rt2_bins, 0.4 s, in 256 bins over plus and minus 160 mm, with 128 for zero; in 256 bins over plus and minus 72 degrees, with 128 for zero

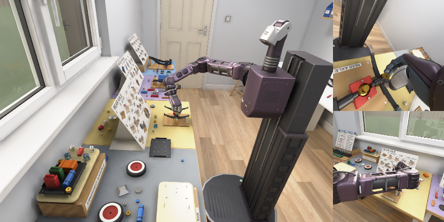R 461 -172 92, 0 1 -100, -52 85 1, 14, tips 14 26 104, 19 52 104, 5 52 104, -8 34 53, -18 34 48. Base. Camera 489 914 734, 3 -86 -50, -100 -5 3

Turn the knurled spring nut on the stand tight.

0 127 128 128 127 128 65 254 128 128 128 128 127 128 128 127 128 128 128 126 129 128 126 128 128 128
